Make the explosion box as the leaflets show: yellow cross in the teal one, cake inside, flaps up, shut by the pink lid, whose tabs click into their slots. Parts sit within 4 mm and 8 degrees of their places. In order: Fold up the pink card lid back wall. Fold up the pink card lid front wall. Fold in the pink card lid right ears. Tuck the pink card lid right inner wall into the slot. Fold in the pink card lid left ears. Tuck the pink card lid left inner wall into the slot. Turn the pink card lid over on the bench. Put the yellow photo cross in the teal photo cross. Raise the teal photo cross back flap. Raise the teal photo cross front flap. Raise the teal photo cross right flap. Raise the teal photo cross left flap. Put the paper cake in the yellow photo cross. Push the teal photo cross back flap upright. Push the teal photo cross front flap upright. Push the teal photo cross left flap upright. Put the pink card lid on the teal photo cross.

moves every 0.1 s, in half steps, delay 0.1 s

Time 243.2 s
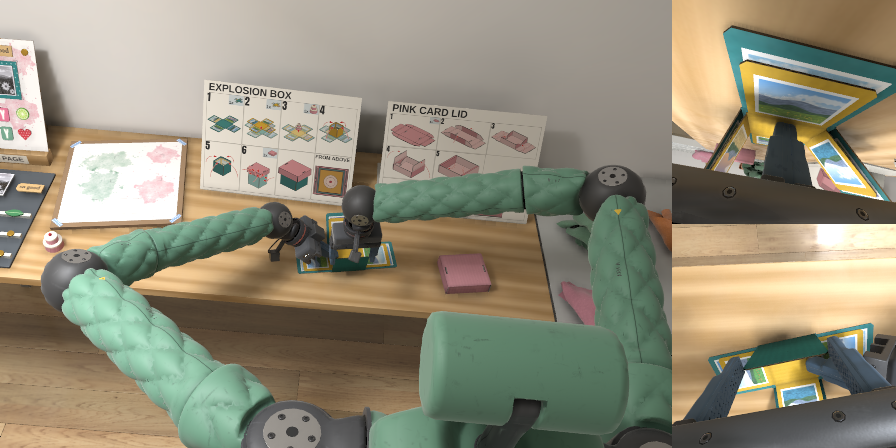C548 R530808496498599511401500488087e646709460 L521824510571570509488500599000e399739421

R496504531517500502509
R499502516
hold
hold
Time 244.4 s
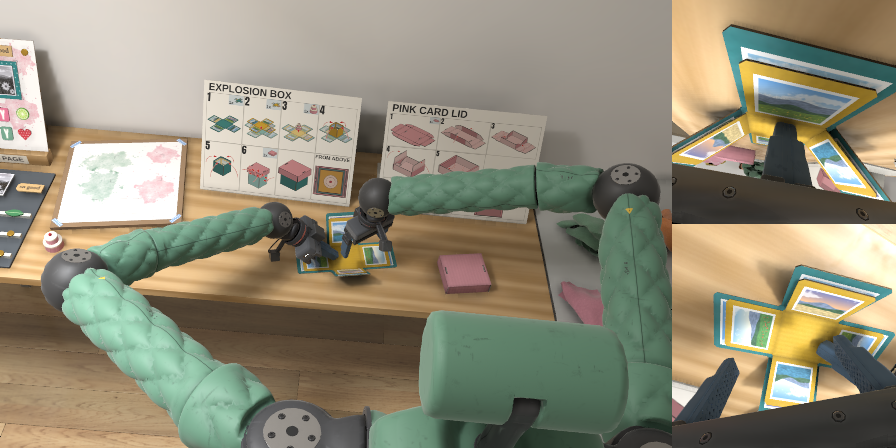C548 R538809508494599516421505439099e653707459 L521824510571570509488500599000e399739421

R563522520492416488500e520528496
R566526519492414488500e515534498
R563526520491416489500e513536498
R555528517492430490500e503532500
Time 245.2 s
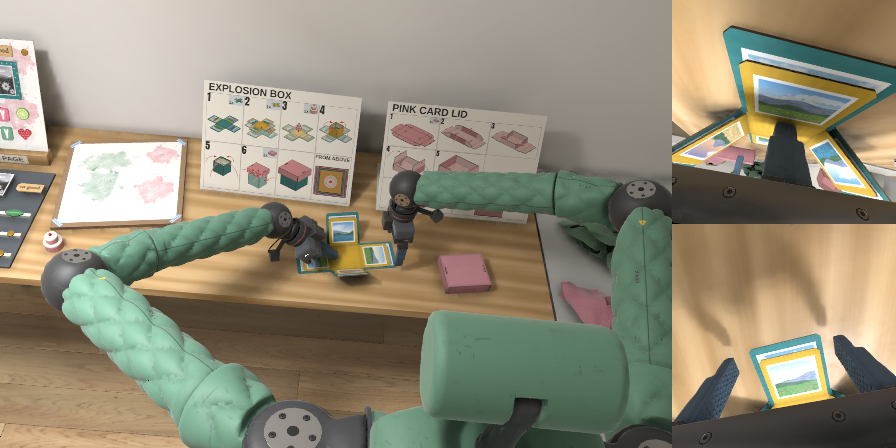C548 R559821515499600500511500401099e661715457 L521824510571570509488500599000e399739421

hold
hold
hold
hold
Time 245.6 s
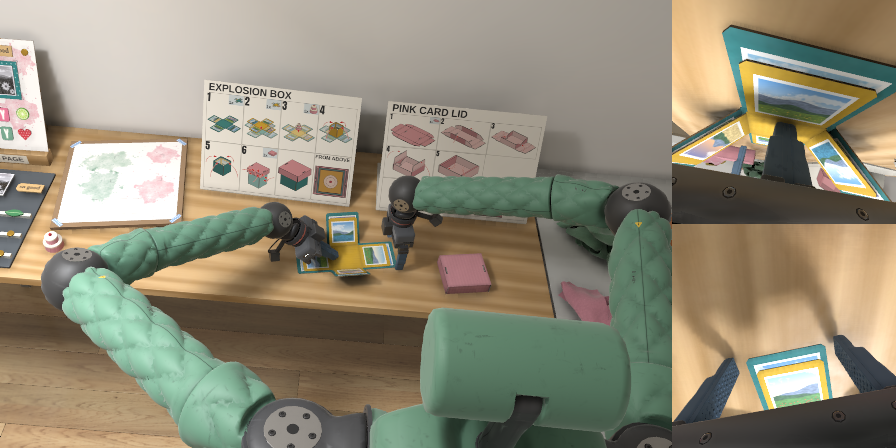C548 R560824515500600500513500401099e661717457 L521824510571570509488500599000e399738421

hold
R501510499
R501518499
R500516497
R500504497500500500486
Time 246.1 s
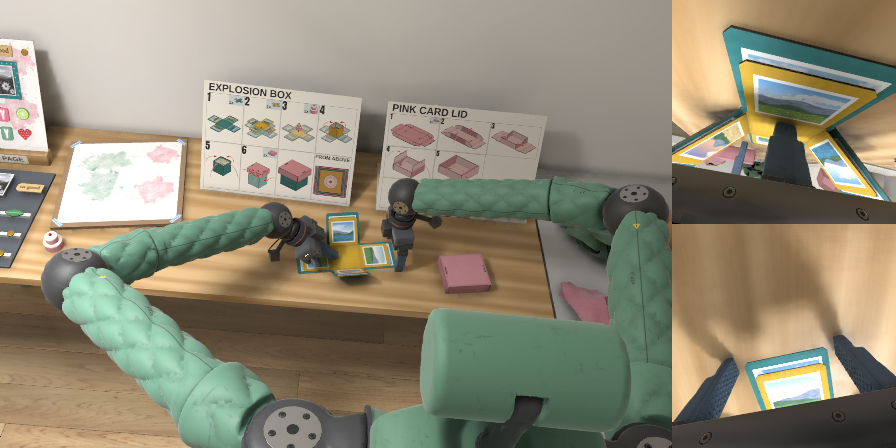C548 R560826515500600500512500401099e660719457 L521824510571570509488499599000e399738421

hold
hold
hold
hold
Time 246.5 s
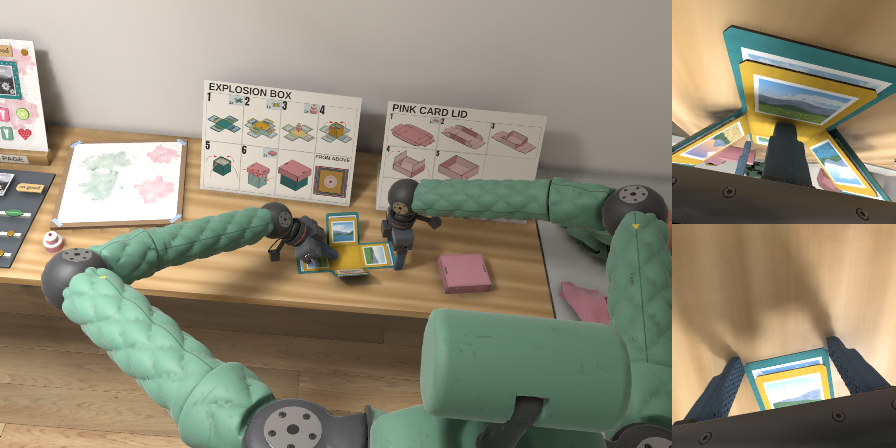C548 R560827515500600500512500401086e660719457 L521824510571570509488499599000e399738421

R500490497501500493500
R500478497502500486500
R494462497502500483500
R489450498502500486500e458468511 Le513512512
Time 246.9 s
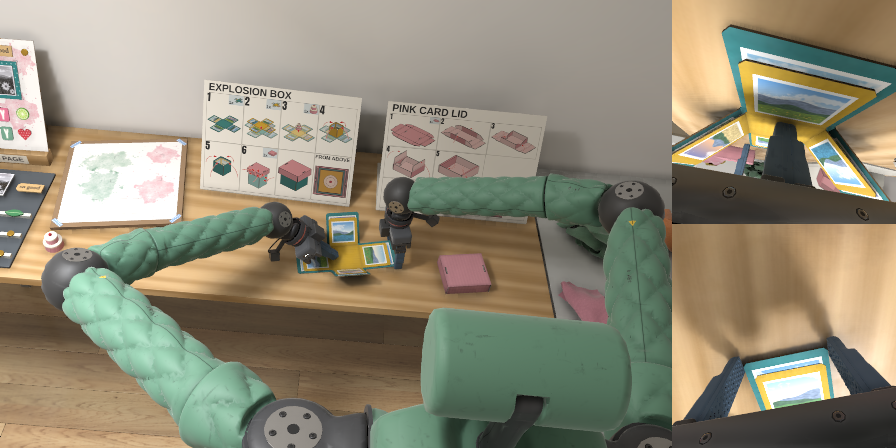C548 R560825515507600501512500401086e657717458 L521824510571570509488500599000e399738421

R476440494
R464436492500500503500
R451444491499500516500
R444456490497498524500
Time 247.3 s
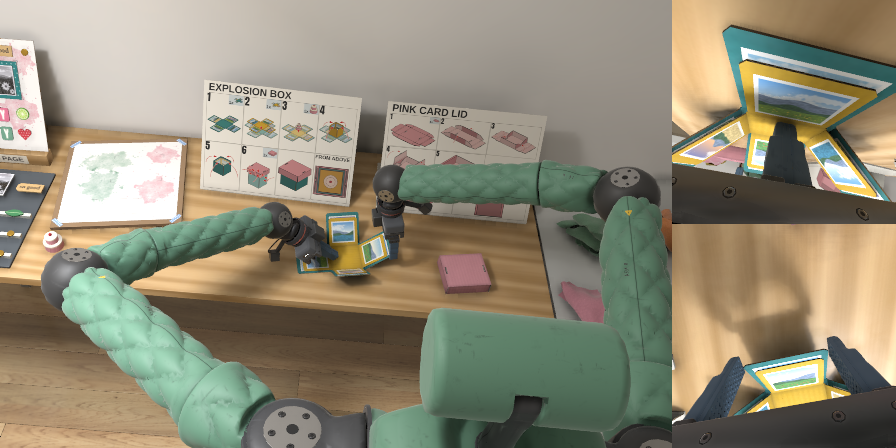C548 R554813514510600501512500401087e653709459 L521824510571570509488500599000e399738421

R439470490496498529500e496524502
R434482489496500529500
R432496489496500529500
R437506489496500529500
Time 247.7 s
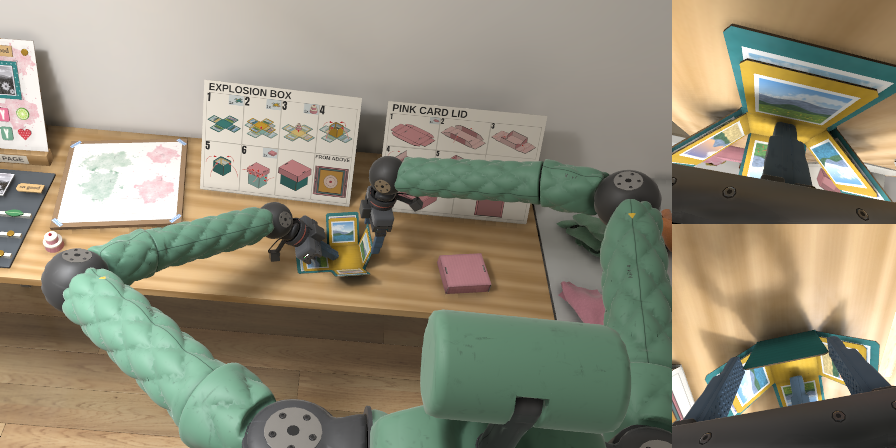C548 R541808513491600499513500401087e653711459 L521824510571570509488500599000e399739421

R451512491497500524500
R470512494498500517509
R486506495
R497502497
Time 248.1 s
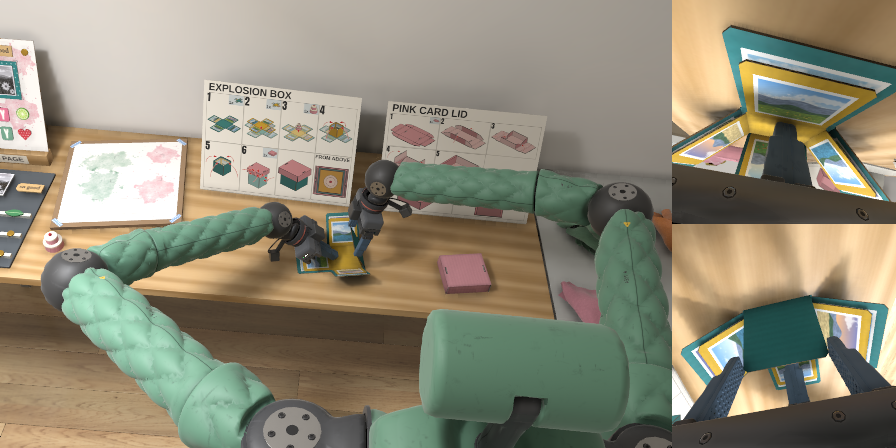C548 R532809512477597497513500401087e654720459 L521824510571570509488500599000e399739421

hold
R501500499500500503460 L501506496
R501510499501500511460e506526497 L500492494499500504500
R504522498498500520460 L494478495498500509500
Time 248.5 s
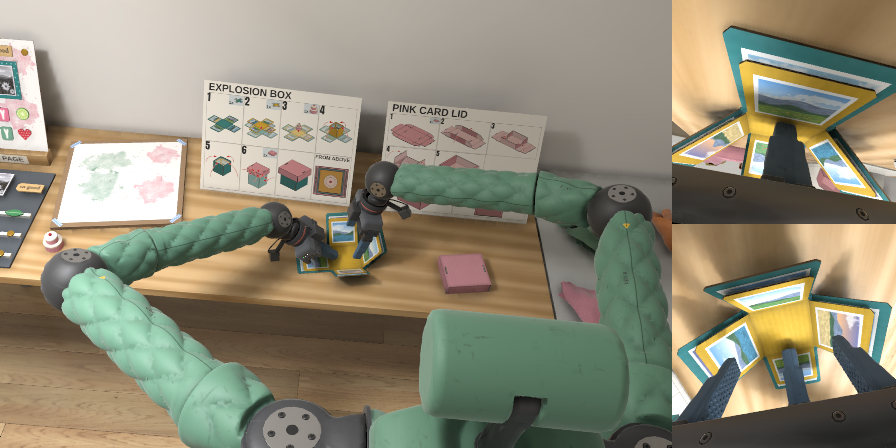C548 R531811512475597497513500401095e654721459 L521824510571570509488500599000e399739421

R506532497497500524460 L473468494497500527500
R504540496497500524460 L449472491494500546540
R503542497498500517460 L432480489492500563540e522412536
R500538497499500507461 L424494488491500570540e536418546
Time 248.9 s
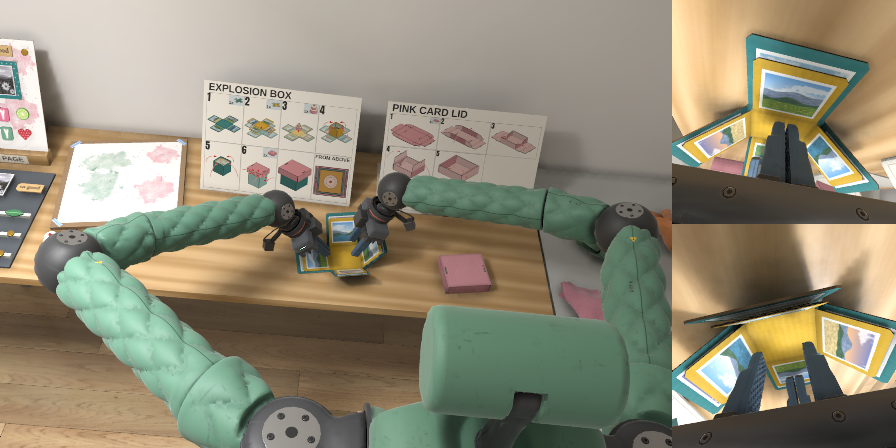C548 R532817512461592495513500401039e661730456 L515820509558581507488500599002e399728423

R499532499500500503500e483530501 L422500488491500573540e549426556
R501526499e485528502 L426506489489500568540e555444558
R503520500 L447514493493500553536e553468551
R501514499 L470522494496500534500
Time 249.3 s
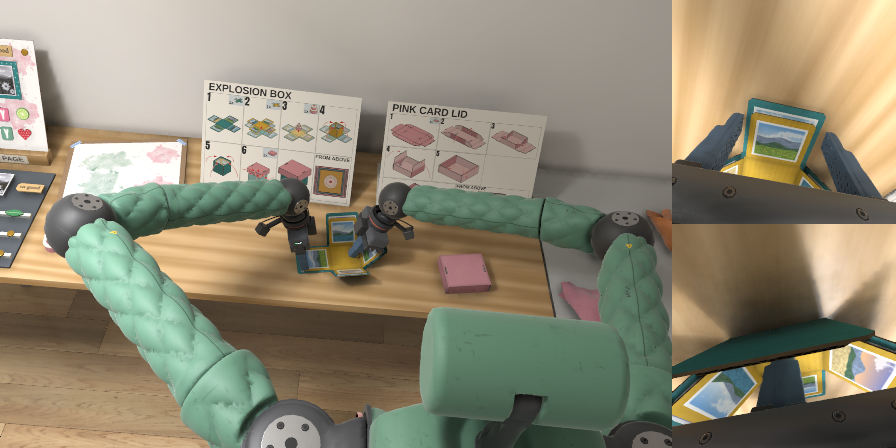C548 R531825512458591494513500401000e660736455 L500821507515599502488500599081e405712430

R503512497 L486520495
hold
hold
hold
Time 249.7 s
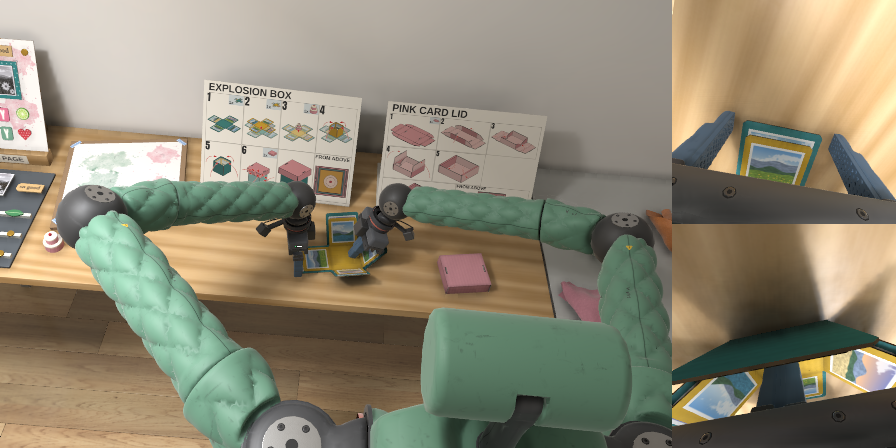C548 R531825512458590495513500401000e660737455 L496824507501600500488500599098e409710434

hold
hold
hold
L503496497
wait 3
L503510500
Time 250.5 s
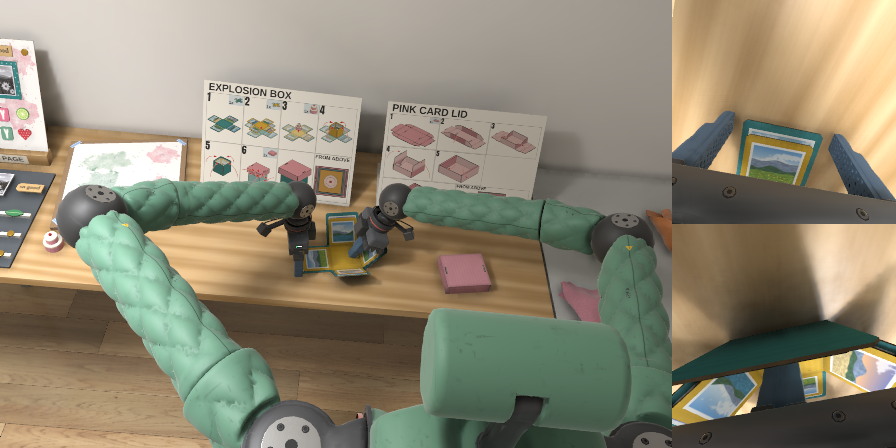C548 R531825512458590494513500401000e660737455 L496824507501600500488500599098e409710434

L501520501
L500516500
hold
L501502499499500501486
